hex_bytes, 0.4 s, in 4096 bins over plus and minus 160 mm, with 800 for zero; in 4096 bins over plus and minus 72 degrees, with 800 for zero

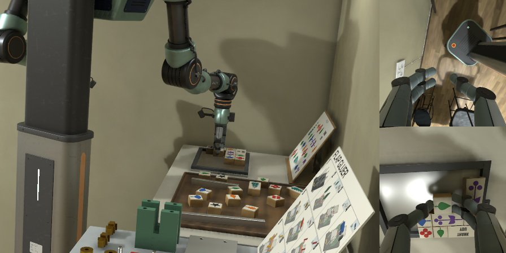R 145 515 2035, 0 100 0, 12 0 99, 31, tips 0 -25 145, 12 24 147, -12 24 146. L -377 441 2026, 0 100 0, 10 0 -100, 25, tips 0 22 145, 12 -21 146, -12 -21 146. Base. Camera 560, 2 21 98, 100 -9 0

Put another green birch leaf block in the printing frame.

7ED80486C800800800C5F80079881D80084981180084F8178027FC801800800800CB4800800800800800800800800800800800800
